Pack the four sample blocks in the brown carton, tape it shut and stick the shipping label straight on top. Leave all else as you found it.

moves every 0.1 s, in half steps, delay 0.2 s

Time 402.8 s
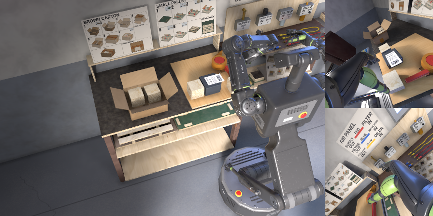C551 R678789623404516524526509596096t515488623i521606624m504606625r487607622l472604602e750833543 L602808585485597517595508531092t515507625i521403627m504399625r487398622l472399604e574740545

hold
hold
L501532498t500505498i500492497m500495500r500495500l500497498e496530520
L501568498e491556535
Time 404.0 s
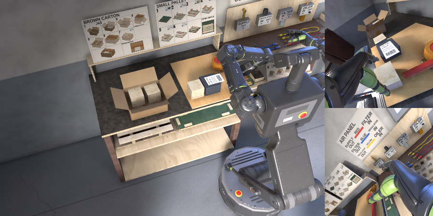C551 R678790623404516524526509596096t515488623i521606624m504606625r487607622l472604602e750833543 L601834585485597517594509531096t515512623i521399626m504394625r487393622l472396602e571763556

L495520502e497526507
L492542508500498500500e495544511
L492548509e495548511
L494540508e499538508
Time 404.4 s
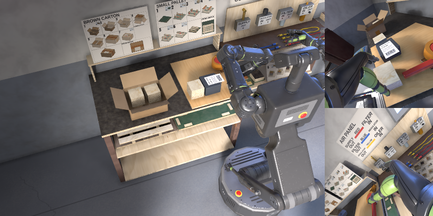C551 R678789623404516524525509596096t515488623i521606624m504606625r487607622l472604602e750833543 L601836585485597517595509531096t515512623i521399626m504394625r487393622l472396602e570765556

L496534505e499534506
L497530501e500530504
L500518500501500498500i500496499e501518503
Le497510501
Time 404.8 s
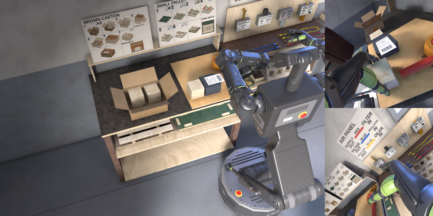C551 R678789623404516524526509596096t515488623i521606624m504606625r487607622l472604602e750833543 L600845587485597517594509532096t515512623i521398625m504394625r487393622l472396602e570774558

hold
hold
Lt500496501m500505500r500505500l500503502
L499500497i500501500
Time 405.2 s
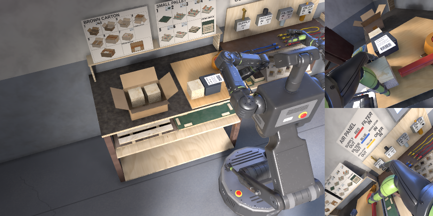C551 R678789623404516524525509596096t515488623i521606624m504606625r487607622l472604602e750833543 L600848588485597517594509532096t515512623i521393624m504394625r487393622l472396602e569777558

Lt500494501m500505500l500499500
Lt500493500m500505500r500504500
Lt500494500m500505500
Lt500495500m500499500r500504500
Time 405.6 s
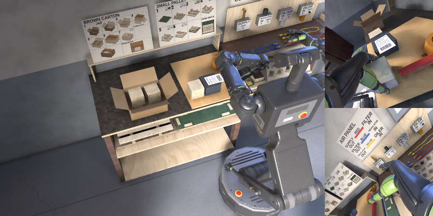C551 R678789623404516524525509596096t515488623i521606624m504606625r487607622l472604602e750833543 L599848588485597517594509532096t515507624i521394624m504399625r487398622l472397603e569777558

Lt500498500i500502501m500501500r500499500l500501500
Lt500481501i499511503m500506500r500501500
Lt501462498i499520504m500511500r500504501l499502501
Lt503449492i499527504m500515500r501507501l499504502
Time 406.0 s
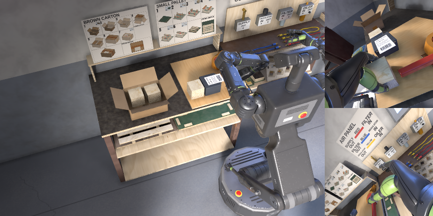C551 R678789623404516524525509596096t515488623i521606624m504606625r487607622l472604602e750833543 L600848588485597517594509532089t515502624i521395625m504401625r487400622l473398603e569777558

Li499524504r501507501
Lt502450490i499525503m501516499l500504502
hold
hold
hold
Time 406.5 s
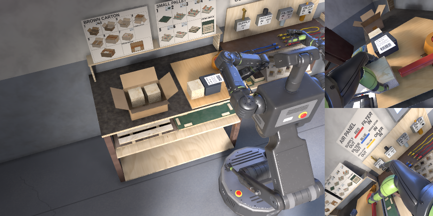C551 R678789623404516524526509596096t515488623i521606624m504606625r487607622l472604602e750833543 L600848588485597517594509532084t517500625i521399626m504402625r487402622l473400604e569777558

L501472498e502474496
L501442498e506446492
L499416497e504426484
L498402495e509414478
L497394497t499449491i500523503e513408471
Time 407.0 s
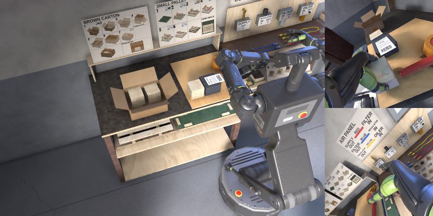C551 R678789623404516524526509596096t515488623i521606624m504606625r487607622l472604602e750833543 L600843588485597517594509532083t517500624i521400626m504403625r488402622l473400605e570771558

L497392497e515410465
L487402495e511412459
L471416492e505416452
L443444486e480436450
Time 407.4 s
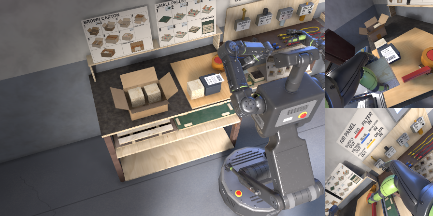C551 R678789623404516524525509596096t515488623i521606624m504606625r487607622l472604602e750833543 L600824588486597517594508532083t517500624i521400626m504403625r488402622l473400605e571752551

L417468480e449464457
L401484477t498449490l500502501e428482459
L395490477e423492456
L395492477499500502500e425498453
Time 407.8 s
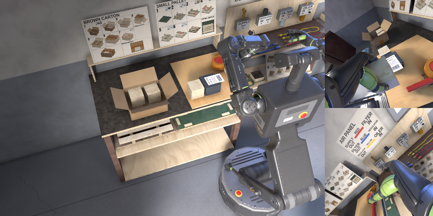C551 R678789623404516524525509596096t515488623i521606624m504606625r487607622l472604602e750833543 L589809585486598517594508532083t517500624i521400626m504403625r488402622l473400605e565739541

L395490475i501522503m501516500l500501501e426500449
L397490476e430502444
L395492475e432506441
L395492477t500449491r500507501l499500500e435512438
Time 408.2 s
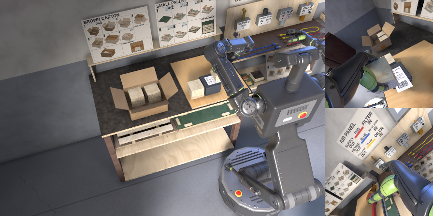C551 R678789623404516524525509596096t515488623i521606624m504606625r487607622l472604602e750833543 L566808581486598517594508532083t516499624i521400626m504402625r488402622l473399604e548738530

L395490477e440514437
L395492475l499499500e440524437
L395490475502498501500e442530436
L395492477e451530438
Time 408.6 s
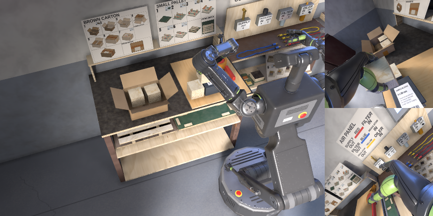C551 R678789623404516524525509596096t515488623i521606624m504606625r487607622l472604602e750833543 L543807576486598516594508532083t514499624i522400626m504402626r488401622l473398603e533740517

L396490478t503449491r500507501l500502501e459526439
L396490478e466526442
L396490478501500503500e465538444
L397490476e465546448
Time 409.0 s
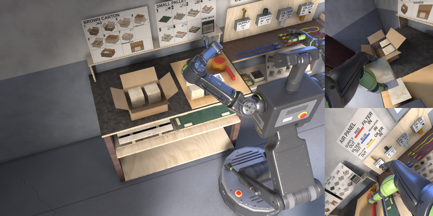C551 R678789623404516524525509596096t515488623i521606624m504606625r487607622l472604602e750833543 L520806571486598517594508533083t514499624i522400626m504402626r488401622l473398604e522747503

L397492476e468550454
L398494474e472552458
L400500468e475558457
L405506462t503449491i499521503l500502501
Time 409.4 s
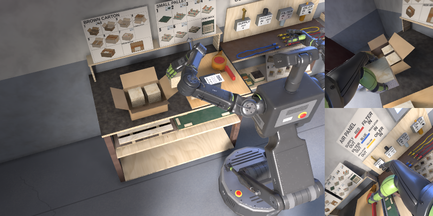C551 R677789623404516524525509596096t515488623i521606624m504606625r487607622l472604602e750833543 L498805567486598517594508533083t514499624i522400626m504402626r488401622l473399604e515756492

L409512454e485550454
L410516451501498503500
L418518452
L450508470
